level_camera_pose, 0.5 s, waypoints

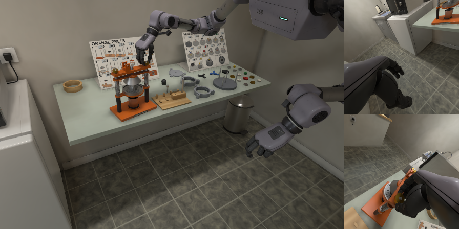R -111 436 1064, 1 100 1, -68 1 -73, 18, tips 14 30 124, 22 64 125, 5 61 124, -11 40 61, -27 38 55. L 344 532 548, 8 98 19, 96 -12 25, 59, tips 15 -9 124, 24 -84 125, 5 -84 126, -11 -40 66, -27 -37 60. Base. Camera 1479, 3 58 81, 100 -6 0
R472609516501600501432501427018t500500500i500500500m500500500r500500500l500500500 L586633387508598519596488525059t500500500i500500500m500500500r500500500l500500500 B500500500

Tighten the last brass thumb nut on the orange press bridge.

R472609516500600501403500525003t506533486i499483494m500487494r500501496l500501498 Lr500499499
